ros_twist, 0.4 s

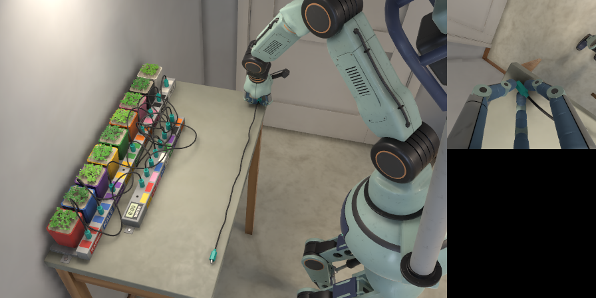R 370 -347 868, -1 -34 -94, 1 94 -34, 15, tips 0 -19 147, 13 7 147, -12 6 147. Base. Camera 214 810 1909, 16 -65 -74, -97 -23 0

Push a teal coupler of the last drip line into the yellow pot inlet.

twist: {linear: {x: 0.000, y: 0.013, z: 0.027}, angular: {x: -0.03, y: -0.01, z: 0.00}}
gripper: {position: 0.000}
thumb: {thumb_x: 0.000, thumb_y: 0.017, thumb_z: -0.007}
index: {index_x: -0.014, index_y: -0.008, index_z: -0.010}
middle: {middle_x: 0.015, middle_y: -0.009, middle_z: -0.011}
cmd_vel: {linear: {x: 0.000, y: 0.000}, angular: {z: 0.000}}
